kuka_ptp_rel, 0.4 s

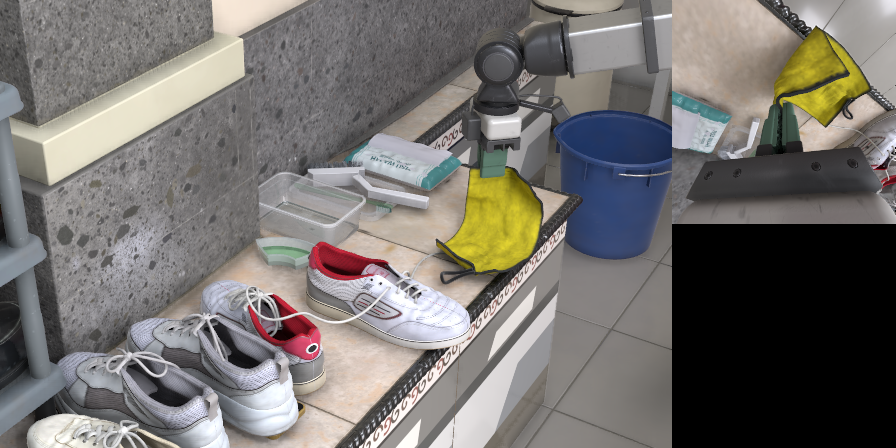R joints 67 77 100 86 1 -77 -22, 214 -650 566, 1 1 -100, 71 70 2, 3. Camera 1646 -22 1394, -72 -46 -52, -54 84 0

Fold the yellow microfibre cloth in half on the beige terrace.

PTP_REL {A1 3.96, A2 -3.57, A3 7.7, A4 7.8, A5 3.48, A6 3.11, A7 9.49}
GRIP(3.3)
